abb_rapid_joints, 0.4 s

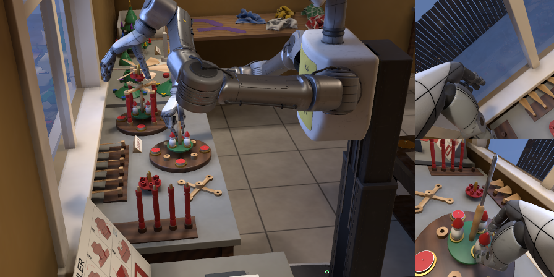R joints 14 54 -11 102 87 -74 -21, 545 -372 97, -23 21 -95, 69 72 0, 10, tips 16 33 134, 17 68 135, 7 48 68, -11 47 60. L joints 93 39 -59 103 65 -98 79, 675 11 489, 0 0 -100, -100 0 0, 104, tips 9 10 133, 25 -112 135, 6 -113 135, -11 -113 131. Torso joints 776. Base. Camera 468 1440 1015, -2 -89 -47, -100 3 -2
T_ROB_R: MoveAbsJ [14.4,54.2,-10.7,101.9,87.2,-74.1,-21.0], vmax, fine, tool0;
T_ROB_R: g_MoveTo 9.5;
T_ROB_R: Set_thumb [15.6,32.5,133.9];
T_ROB_R: Set_index [17.1,68.1,134.8];
T_ROB_R: Set_middle [6.8,48.4,67.9];
T_ROB_R: Set_ring [-10.7,46.7,60.4];
T_ROB_L: MoveAbsJ [93.2,38.9,-59.1,103.1,65.4,-98.1,78.7], vmax, fine, tool0;
T_ROB_L: g_MoveTo 103.7;
T_ROB_L: Set_thumb [8.8,9.9,133.1];
T_ROB_L: Set_index [24.9,-112.4,134.9];
T_ROB_L: Set_middle [6.5,-112.6,135.3];
T_ROB_L: Set_ring [-11.3,-113.2,131.3];
Set_torso [775.5];
Set_base [0.0,0.0,0.0];

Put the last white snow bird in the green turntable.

T_ROB_R: MoveAbsJ [14.2,53.7,-11.1,101.1,86.8,-73.7,-21.8], vmax, fine, tool0;
T_ROB_R: g_MoveTo 0.0;
T_ROB_R: Set_thumb [13.7,43.7,130.8];
T_ROB_R: Set_index [17.8,59.1,132.3];
T_ROB_R: Set_middle [6.7,47.9,68.4];
T_ROB_R: Set_ring [-10.7,46.2,60.3];
